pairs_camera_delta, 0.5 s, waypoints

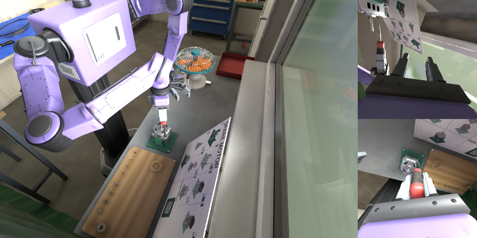R -63 -18 707, -1 65 76, 14 76 -64, 30. L 18 -111 859, 43 73 -53, 90 -32 30, 46. Base. Camera 755, 1 -65 -76

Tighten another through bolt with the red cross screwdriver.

R: position x=+0 y=+3 z=+2 rotation rx=+0.3 ry=-16.3 rz=-19.1 grip=-30 | L: position x=+0 y=+0 z=+0 | base forward=+0 left=+0 turn_left=+0.0
